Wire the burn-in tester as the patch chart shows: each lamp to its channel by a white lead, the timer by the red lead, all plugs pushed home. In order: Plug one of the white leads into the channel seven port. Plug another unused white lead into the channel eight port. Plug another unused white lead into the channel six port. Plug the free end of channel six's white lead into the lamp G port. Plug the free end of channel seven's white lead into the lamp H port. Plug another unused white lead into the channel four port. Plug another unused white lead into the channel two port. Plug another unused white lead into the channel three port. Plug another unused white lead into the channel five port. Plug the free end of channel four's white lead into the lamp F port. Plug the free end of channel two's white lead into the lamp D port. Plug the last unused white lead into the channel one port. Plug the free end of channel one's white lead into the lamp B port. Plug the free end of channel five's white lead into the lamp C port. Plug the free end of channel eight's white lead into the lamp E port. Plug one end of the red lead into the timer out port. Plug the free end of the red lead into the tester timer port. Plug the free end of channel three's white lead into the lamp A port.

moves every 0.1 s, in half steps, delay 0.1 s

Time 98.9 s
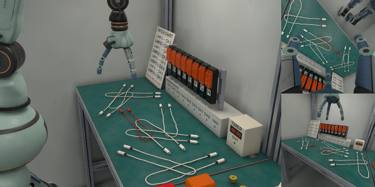C523 R481598523500600500444500583142t500418647i571541647m429541647e405491521

hold
B501499494
B505497480
B510495462
B514493448
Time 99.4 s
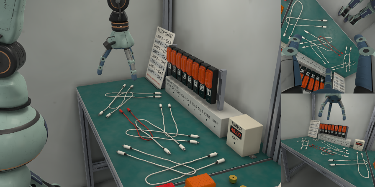C523 R483598517500600500449500586142t500418647i571541647m429541647e408491520

B515492441
B514492442
B512493451
B508495467
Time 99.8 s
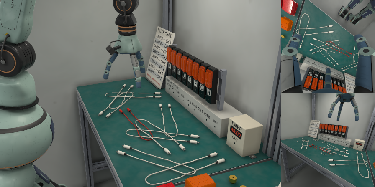C523 R489598501500600500464500593142t500418647i571541647m429541647e415491516

B504498486
hold
hold
hold
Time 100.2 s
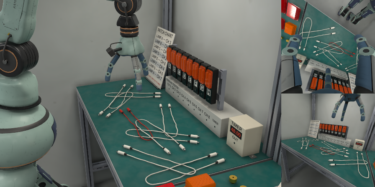C523 R489598499500600500466500594142t500418647i571541647m429541647e416491516

hold
hold
R524510508497498498500t500512500i490494500m510494500
R552524516495496497500
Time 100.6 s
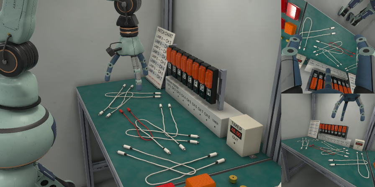C523 R491599499500600499465501594142t500421647i569540647m431540647e417491516

R582554523492494497500t500511500i491495500m509495500
R601584528490494496500t500507499i491495499m509495499
R600602529490494496500t500506500i491495500m509495500
R595610529490496496500t500505500i491495500m509495500
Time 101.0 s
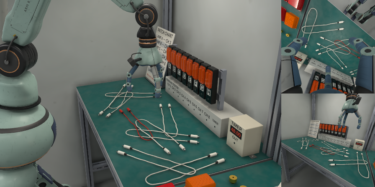C523 R510615505501600493461507592113t500434647i555532647m445532647e438501516

R587616526490498494500t500506500i490494500m510494500
R582618523491498492500t500507500i490494500m510494500
R576626522494498491500t500508500i490494500m510494500
R566626520495498492500t500508500i490494500m510494500
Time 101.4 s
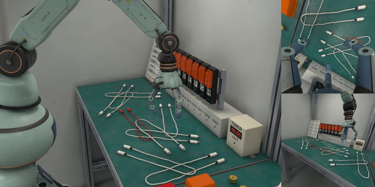C523 R526637509504599487460514591093t500441647i545526647m455526647e455514518

R548616514496500495500t500508500i490494500m510494500
R531592507498500496500t500508500i489494500m511494500
R514558504498500496500t500508500i489494500m511494500
R504530500t500511500i489494500m511494500
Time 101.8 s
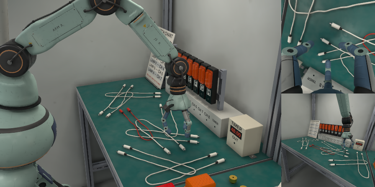C523 R535661512506599484460517590065t500452647i532518647m468518647e471535521

R500510500t500512500i489494500m511494500
Rt500512500i489494500m511494500
R500500500t500512500i495497500m505497500
Rt500513500i495497500m505497500
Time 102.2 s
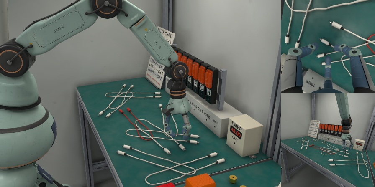C523 R535662512507598484460518590038t500467647i520512647m480512647e471536521

Rt500513500
Rt500504498i493496497m507496497
Rt500513494i481489490m519489490
Rt500505498i494496497m506496497
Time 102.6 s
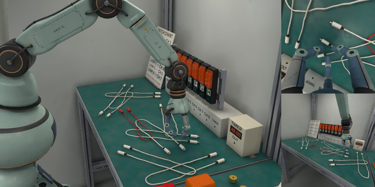C523 R535662512507598484460518590018t500478645i513507644m487507644e471536521

Rt500512496i489494494m511494494
Rt500497503i510506505m490506505
hold
hold
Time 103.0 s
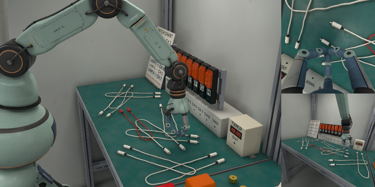C523 R535662512507598484460518590015t500483645i513507645m487507645e471536521

Rt500497502
Rt500499501
hold
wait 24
R503510492
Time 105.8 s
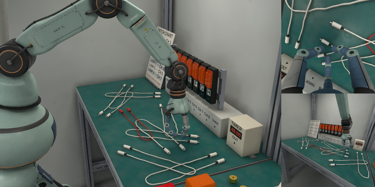C523 R535662512507598484460518590023t500480647i517510646m483510646e471536521

R503520483
R503524480
R503522480
R503518488500498500500
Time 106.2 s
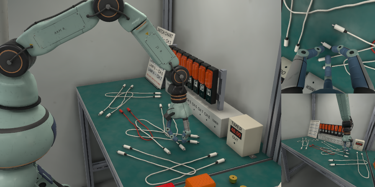C523 R536666509507598484460517590023t500480647i517510646m483510646e472538519

R502516497
hold
R499504502
hold
